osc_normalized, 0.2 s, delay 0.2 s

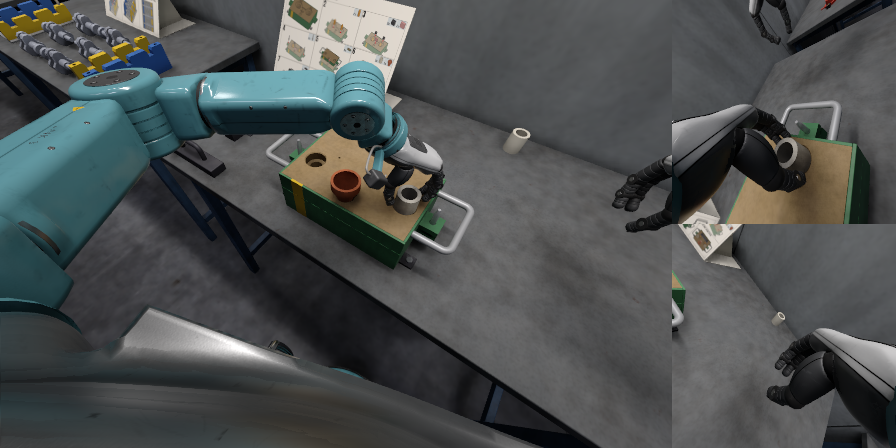R 480 -330 203, 0 0 -100, 100 0 0, 26, tips 15 26 124, 24 68 125, 6 67 125. L 468 -11 140, 0 -1 -100, -53 85 -1, 52, tips 15 -13 124, 24 -80 125, 6 -81 125. Base. Camera 126 21 526, 52 17 -84, 30 -95 0

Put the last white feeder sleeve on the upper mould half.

[0.000, 0.000, 0.000, 0.000, 0.000, 0.000, -0.21, 0.000, 0.000, 0.000, 0.000, 0.006, 0.000, 0.000, 0.000, 0.000, 0.023, 0.101, 0.120, 0.000, 0.000, 0.056, 0.08, -0.001, -0.046, 0.000, 0.000, 0.039, 0.000, 0.000, 0.033, 0.000, 0.000, 0.000, 0.000]
